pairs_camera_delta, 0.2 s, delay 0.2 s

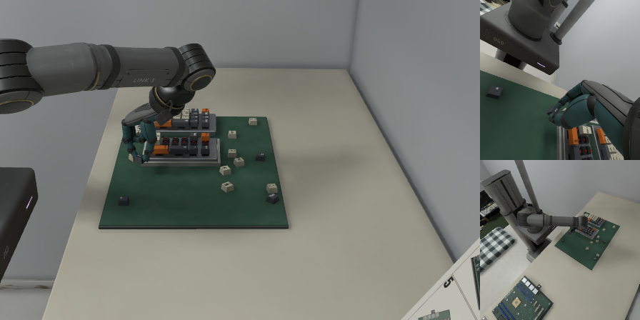R -185 -10 1156, -3 88 48, -89 -24 38, 3, tips 13 29 104, 13 52 105, 5 37 57. Base. Camera 607, 3 -88 -48

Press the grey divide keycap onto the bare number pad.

position x=+35 y=-30 z=+27 rotation rx=-1.6 ry=+49.2 rz=+27.1 grip=-3 thumb thumb_x=+2 thumb_y=+10 thumb_z=-3 index index_x=+2 index_y=-10 index_z=-3 middle middle_x=+0 middle_y=+0 middle_z=-3 | base forward=+0 left=+0 turn_left=+0.0
